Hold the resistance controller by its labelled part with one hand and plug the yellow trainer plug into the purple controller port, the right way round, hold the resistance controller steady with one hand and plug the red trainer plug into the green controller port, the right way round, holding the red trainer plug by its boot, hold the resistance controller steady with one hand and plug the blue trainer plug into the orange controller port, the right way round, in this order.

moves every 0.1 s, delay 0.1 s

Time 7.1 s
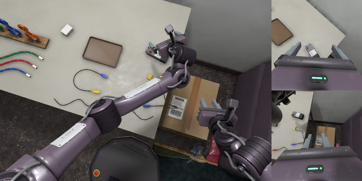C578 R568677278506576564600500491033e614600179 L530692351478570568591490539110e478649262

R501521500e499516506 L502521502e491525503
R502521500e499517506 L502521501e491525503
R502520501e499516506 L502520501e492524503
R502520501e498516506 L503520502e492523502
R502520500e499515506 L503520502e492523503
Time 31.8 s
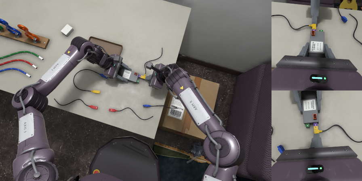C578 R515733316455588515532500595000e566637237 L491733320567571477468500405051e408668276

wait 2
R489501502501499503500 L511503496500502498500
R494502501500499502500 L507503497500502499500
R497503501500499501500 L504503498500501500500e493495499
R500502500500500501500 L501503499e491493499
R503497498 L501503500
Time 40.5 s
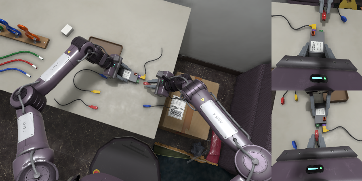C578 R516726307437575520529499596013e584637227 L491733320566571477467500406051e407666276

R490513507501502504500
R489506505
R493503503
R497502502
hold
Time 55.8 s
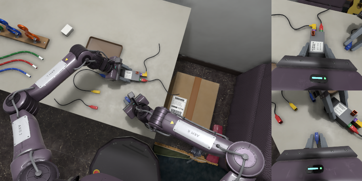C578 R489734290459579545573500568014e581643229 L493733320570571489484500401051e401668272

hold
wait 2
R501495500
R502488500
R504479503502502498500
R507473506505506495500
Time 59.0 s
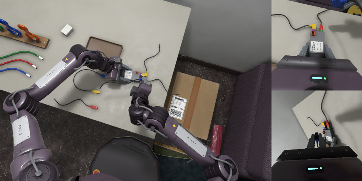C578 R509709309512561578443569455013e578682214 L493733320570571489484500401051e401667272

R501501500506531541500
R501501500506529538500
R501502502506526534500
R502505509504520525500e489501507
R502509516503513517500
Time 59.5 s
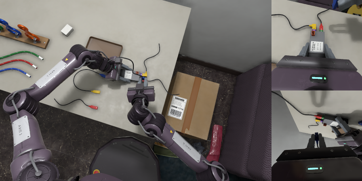C578 R509709309512561578401516503013e574689208 L493733320570571489484500401051e401667272

R501512522502506509500
R498515523
R495515520500500500500
R491514514
R489512508
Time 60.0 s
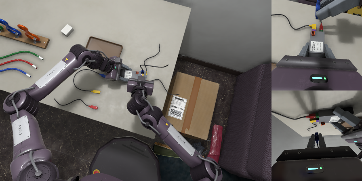C578 R507716320512561578401500516013e567689214 L493733320570571489484500401051e401667272

R489511504
R492509502
R494507501
hold
R501503500
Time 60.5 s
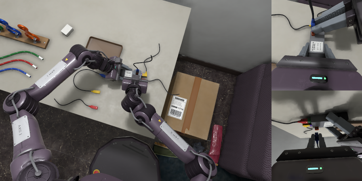C578 R502721322512561578401500515013e564688216 L493733320570571489484500401051e401667272

hold
hold
hold
hold
hold
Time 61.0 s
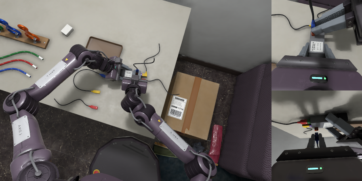C578 R502721322512561578401500515013e564688216 L493733320570571489484500401051e401667272

hold
R501501501
R501503501
R501507501
R501509501501500500500
R501508501500500500500
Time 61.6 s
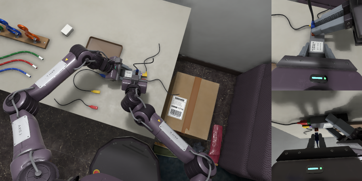C578 R502722322512561578401500515013e564688216 L493733320570571489484500401051e401667272

R502507501
R503509500
R503509500499500500500
R503509500
hold
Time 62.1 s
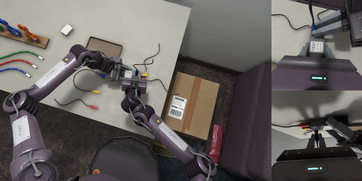C578 R502724322512560579401500515013e564688217 L493733320570571489484500401051e401667272

hold
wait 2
R503510500497501500500
R504512500
R504515500497500500500
R505517500
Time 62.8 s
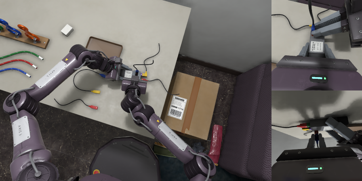C578 R502724322512560579401499516013e563688216 L493733320570571489484500401051e402667272

R505519500496500499500
R505519500
hold
L502503500500500500500
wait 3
R504513500497500499500
R504509501498500499500
R503505502499500500500
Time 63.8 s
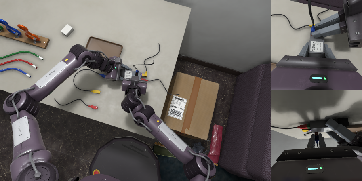C578 R502725322512560579401500515013e563688216 L493733320570571489485500401051e402668272

R502503502499500500510 L502503500500500500524
R502502502500500500508
hold
hold
hold
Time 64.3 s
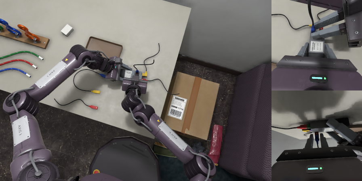C578 R502725322512560579401500515023e563688216 L493733320570571489485500401071e401668272

hold
R501501499 L501500500
R501500494 L498496501
R500497488 L495490502
R501493479 L490481504
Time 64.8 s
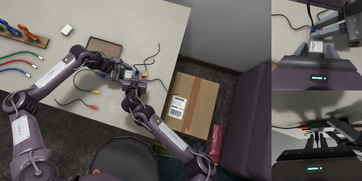C578 R502725321512560579401500515021e564688216 L493732320570571489484500401075e400667272

R503489473 L485474505
R510485471 L481471507
R517481473 L479472510
R522479475 L479472512
R523480477 L480474512
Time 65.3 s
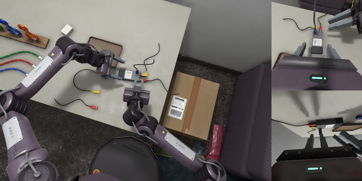C578 R505716307512560579401500515021e574689209 L483718323570571489485500401075e395660271

R519485482 L485480509
R513491489 L491487505
R507496496 L496495503
hold
R502501501
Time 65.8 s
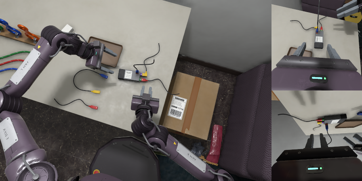C578 R513708298512560579401500515021e581690201 L475707327570571489485500401075e392655271

hold
R502501500
hold
hold
hold
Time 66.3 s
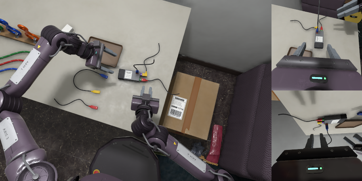C578 R513708298512560579401500515021e581690201 L475708327570571489484500401075e392655271

hold
R502501500
L501501501
hold
hold
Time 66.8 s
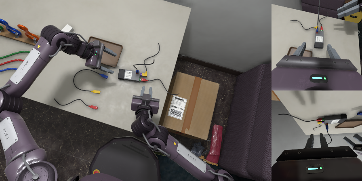C578 R513708298512560579401500515021e581690201 L475708327570571489485500401075e392655271

done
